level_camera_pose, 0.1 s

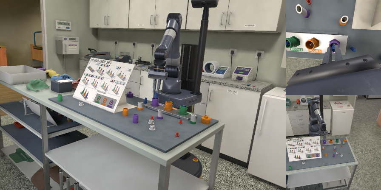R 98 302 1302, -7 98 -18, -93 0 37, 12. Base. Camera 421, 1 25 97, 100 -6 0
R524575576493598482407500537012 B500500500

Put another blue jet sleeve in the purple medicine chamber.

R524578576493598482407500537007
